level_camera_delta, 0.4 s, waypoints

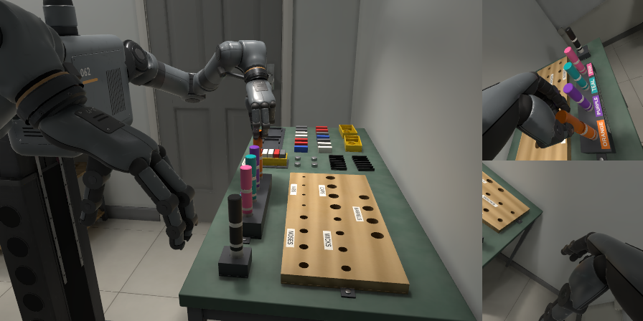R -123 200 363, 0 100 0, 99 0 -17, 96, tips 17 -13 122, 29 106 123, 6 107 125, -18 107 121. L 36 264 931, 1 100 -1, -22 1 97, 15, tips 17 -30 123, 25 -62 124, 6 -62 125, -14 -43 56. Base. Camera 412, -1 34 94, 100 3 0

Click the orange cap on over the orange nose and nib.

R500499500 L500535500499500501485t503472489i499513495m500514493r500500500 B500500500
